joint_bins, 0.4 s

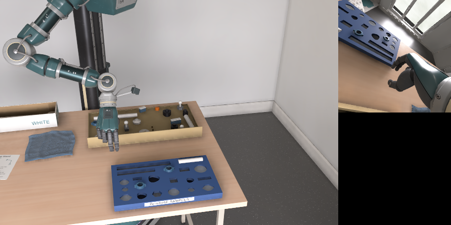R joints -32 45 -14 118 -11 -72 97, 286 -334 815, 1 1 -100, 58 -81 0, 36, tips 14 21 124, 24 72 126, 6 73 125, -10 40 66, -21 39 59. Torso joints 841. Base. Camera 1059 -1209 1600, -46 74 -49, 85 52 0

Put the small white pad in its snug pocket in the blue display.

92 88 118 149 80 91 175 96 128 128 128 128 128 128 128 128 128 128 128 128 128 128 128 129 128 128 128
